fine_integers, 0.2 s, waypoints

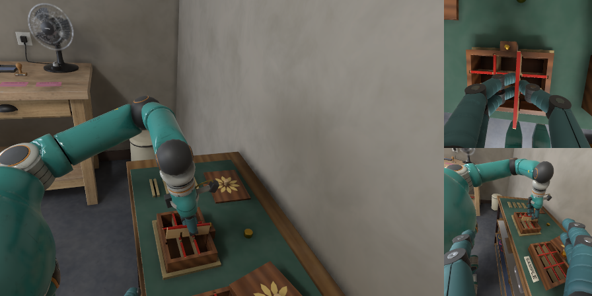R 243 -207 1121, 36 88 -29, 92 -28 28, 126, tips 0 -75 146, 12 74 147, -12 74 147. L 463 57 953, 23 11 -97, 1 -99 -11, 0, tips 0 8 145, 12 -9 146, -12 -8 146. Base. Camera 311 -433 1481, 34 80 -50, 94 -33 11
24343,-20660,112149,-16111,-14744,-14639,12610,0,-7489,14558,1152,7363,14674,-1151,7363,14674,46278,5699,95331,-30122,66,-3453,0,0,752,14504,1151,-888,14648,-1152,-831,14613,0,0,0

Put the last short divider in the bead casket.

24342,-20659,112150,-16110,-14744,-14639,12610,0,-7487,14559,1152,7360,14675,-1152,7360,14675,46392,5580,94448,-30098,131,-3487,0,0,-1248,13404,1152,912,13748,-1151,869,13813,-37,6,1
